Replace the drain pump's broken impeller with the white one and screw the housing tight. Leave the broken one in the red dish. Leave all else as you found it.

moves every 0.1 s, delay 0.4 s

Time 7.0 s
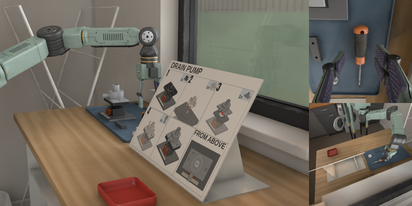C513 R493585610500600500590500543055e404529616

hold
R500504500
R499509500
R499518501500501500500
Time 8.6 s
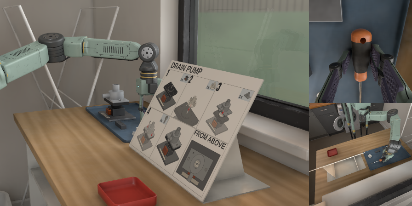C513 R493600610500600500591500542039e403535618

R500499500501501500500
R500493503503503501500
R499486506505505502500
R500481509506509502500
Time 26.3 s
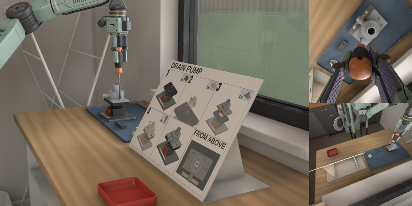C513 R464544622500600500541500591031e378509616

R501500502500559500500
R501500502500560500500
R501500501500559500500
R501500500500560500500
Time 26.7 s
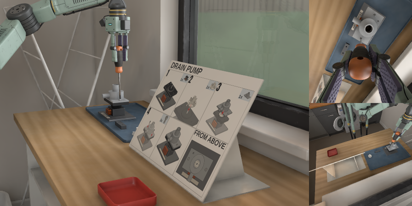C513 R464543622500600500567500575031e378510616

R502500500500559500500e508515505
R502500500500560500500
R502500500500561500500
R502499499501560500500e504502500
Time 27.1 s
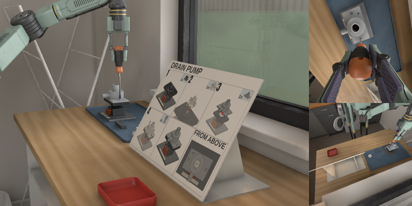C513 R465543623500600500600500497031e380516619

R501500499501560500500e501499499
R501500498500560500500
R501500499500560500500e501500500
R501500499500561500500e500498500
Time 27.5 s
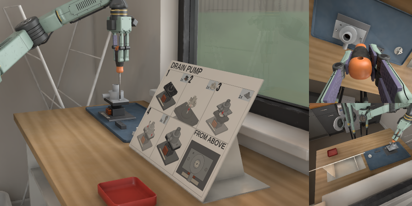C513 R465543623500600499570500428031e384521621

R500499498500560500500
R500500498500559500500e499499500
R500500498500561500500
R499499498500560500500
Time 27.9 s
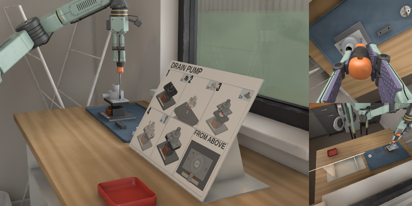C513 R466544622500600500478500403031e384521621

R498500499500560500500e502505502
R498501500500561501500e500502500
R498500499500560501500e499500500
R499500499500556500500e498499500
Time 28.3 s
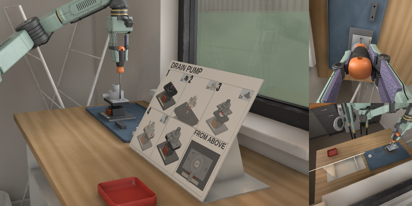C513 R466543621500600500416500445031e384521621

R499502500500532500500e494494499
R500505500500502500500e492489497
R501504500500472500500e493487496
R502503500500451500500
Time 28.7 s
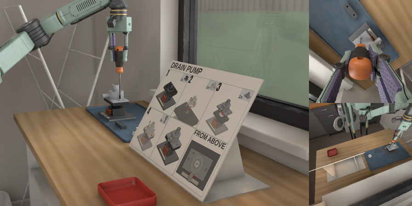C513 R465543621500600500408500539031e385523622

R502503501500442500500e498494497
R502503502500438500500
R501503502500438500500
R501503502500438500500
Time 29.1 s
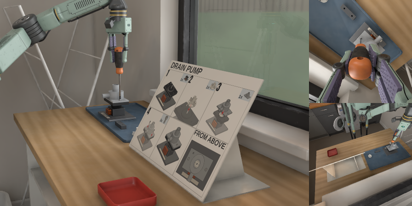C513 R465544621500600500405500531031e382519621

R500503502500439500500
R500503503500438500500e499497499
R500503502500438500500
R499503502500438501500e500503502
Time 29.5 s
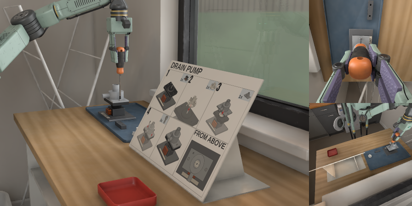C513 R466544621500600500415500447031e381515619

R499503502500438500500
R499503502499438500500e500504503
R499503501499439501500
R499503500500438501500e499500500
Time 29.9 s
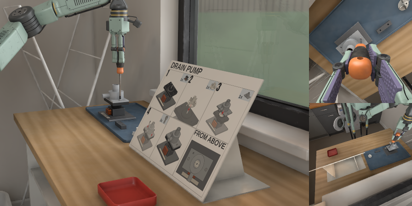C513 R466544622501600500486500401031e380512617

R498503499500440500500e499504503
R498503499499439500500e499503502
R499503500499440500500e500504502
R500503499499438500500e500501501
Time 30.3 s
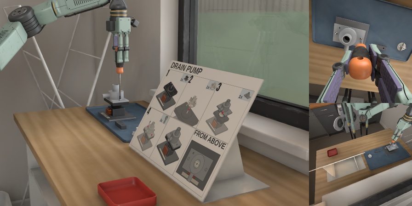C513 R465544623500600500561500420031e380512617

R500503499499440500500e500503502
R500503499499440500500e499501501
R500503499499439500500
R501503498499442500500
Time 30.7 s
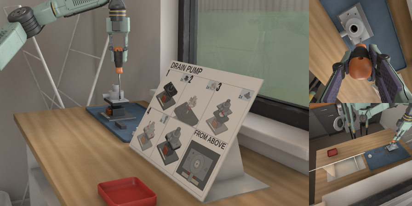C513 R464544622500600500600500506031e379512618

R501503499500463500500
R501503499500485500500
hold
hold
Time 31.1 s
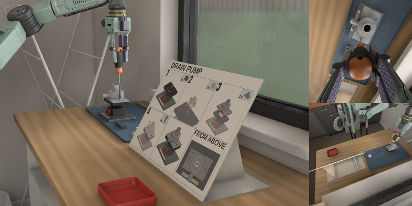C513 R464544622500600500560500580031e379511617

R500500501499504500500
R501497501499512500500
R500497501500530500500
R500497501500549499500
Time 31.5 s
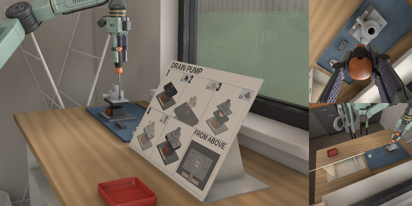C513 R464544621500600500541500591031e378508615

R500499502500558500500
R501500502500560500500
R501501501500561500500e507518508
R501500501500561500500
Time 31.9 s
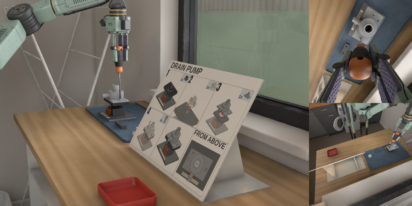C513 R464543622500600500567500574031e379510616

R502500501500561500500
R502500500500560500500
R502500499501560500500
R501500499501560500500
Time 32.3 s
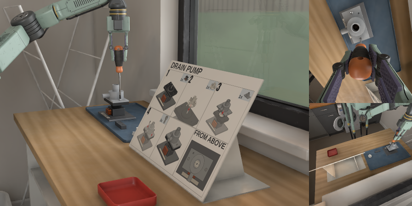C513 R464543622500600499600500497031e381516619

R501500499500561500500
R501500499500560500500e503502500
R501500498500560500500e501498499
R501499498500559500500e500498499
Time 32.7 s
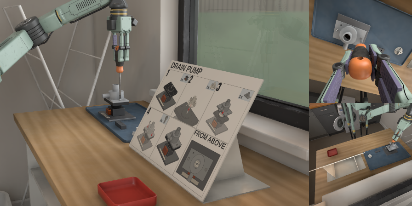C513 R465543623500600500570500428031e384521621

R500500498500561500500
R500500498500561500500e500500500
R500500498500560500500e499499500
R499499499500559500500e499498500
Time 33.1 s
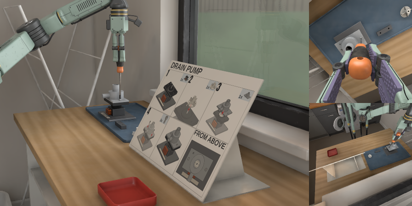C513 R466543622500600500479500402031e385523621

R499500499500560500500e499500500
R498500499500561500500e499500500
R498500499500561500500e499499500
R498500500500556500500e498498500
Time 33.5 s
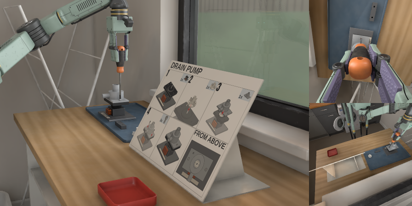C513 R466543621500600500411500454031e385523622

R499503500500532500500e496494499
R500505500501502500500e493490498
R501504500500472500500e493487496
R502503501500452500500
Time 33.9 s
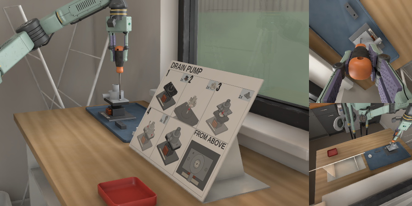C513 R465543621500600499408500538031e384523622

R502503501500442500500e498493497
R502503502500439500500
R501503502500439500500
R501503502500439500500
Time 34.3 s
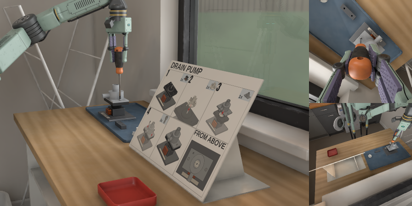C513 R465544621500600500405500530031e382519621

R500503502500438500500
R500503503500438500500e497494497
R500503502500438500500e500503501
R500503502500438501500
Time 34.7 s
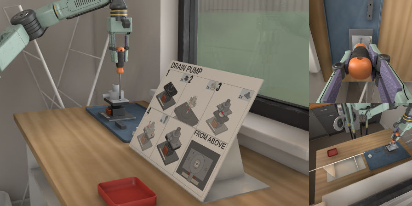C513 R466544621500600500410500457031e381515619

R499503502500439501500e500503502
R498503501500439500500
R498503501500440500500e498502502
R499503500499440500500e499502501
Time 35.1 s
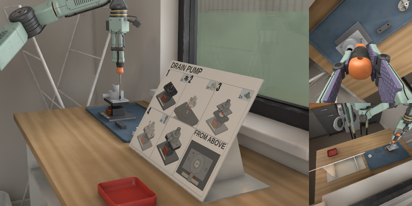C513 R466544622501600500487500401031e380512617

R499503500499439501500e501504502
R499503499499438501500e499501501
R499503499499439500500e500503502
R499503499499440500500e499501501
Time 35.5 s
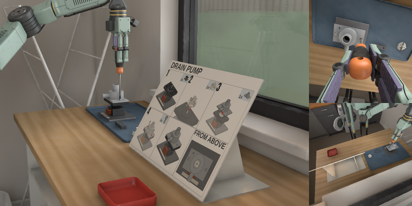C513 R465544622501600500568500427031e379512617

R500503499499438500500e500503502
R500503498499438500500e500500501
R501503498499438500500
R501503499499442500500
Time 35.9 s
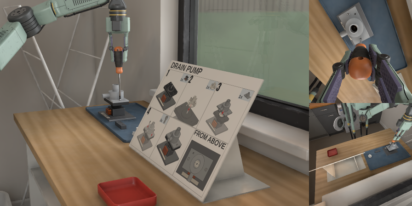C513 R464544622501600500600499505031e379512618

R501503499499463500500
hold
R501503500500497500500
hold
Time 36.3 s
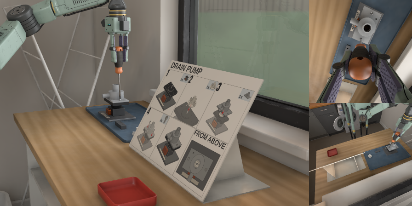C513 R464544622500600500568500573031e379511617

hold
R500500500499504499500
R500497501499512499500
R500497501499531500500
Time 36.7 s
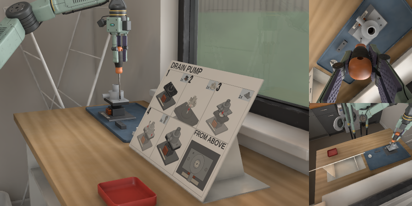C513 R464544622500600500541500591031e378508615

R500497501500549500500
R500500502500558500500
R501500502500559500500
R501500501500560500500
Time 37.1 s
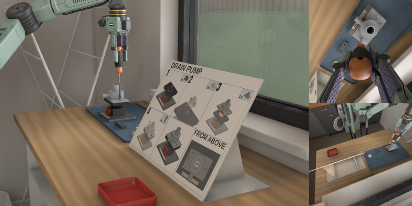C513 R464544622500600500548500588031e378509616

R502500500500560500500
R501500500500560500500e507514505
R502500501500561500500
R502500500500561500500
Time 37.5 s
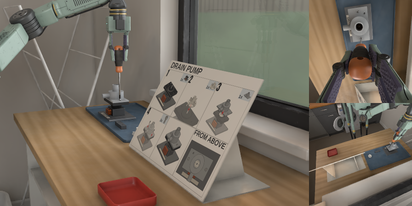C513 R464543622500600499598500518031e380514619

R501500499500560500500
R501500499500561499500
R501500499500561500500e502502500
R501500498500559500500
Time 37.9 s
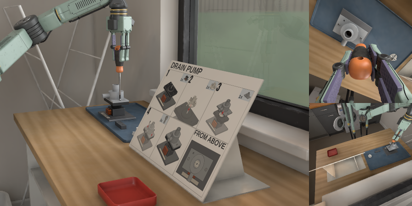C513 R465543623500600499577500437031e383520621

R501499498500560500500e501501500
R501500498500561500500e499498499
R500500499500559500500
R499500499500560500500e499500500
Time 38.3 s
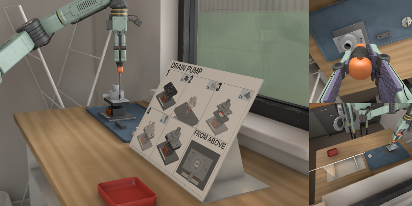C513 R466543622500600500501500400031e385523621

R499500499500561500500e498498500
R499499499500561500500
R499499499500560500500e499502501
R499500499500560500500e498499500
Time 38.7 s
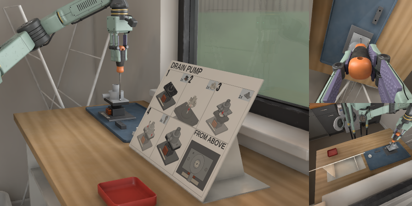C513 R466543622500600500431500427031e385523621

R498501499500555500500e497498500
R499503499500531500500
R500505500500503500500
R501504501500472500500
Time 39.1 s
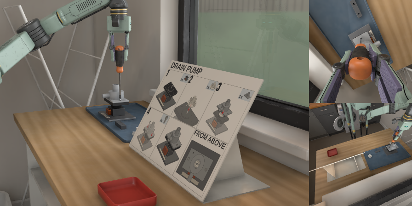C513 R465543621500600500402500519031e385523622

R501503501500450500500
R502503502500440500500
R501503502500439500500
R501503502500439500500
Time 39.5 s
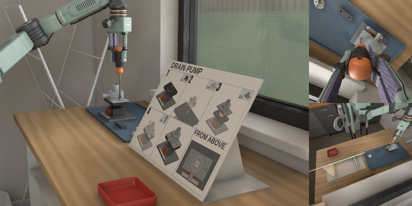C513 R465544621500600500412500548031e384523622

R501503502500439500500
R500503502500440500500
R500503502500439500500
R500503502500439501500
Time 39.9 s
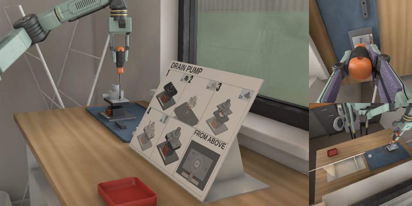C513 R465544621500600500406500466031e383519620

R499503502500439501500e498495498
R499503501500438501500e498501501
R498503501500438500500e499503502
R498503501499438500500e499502501
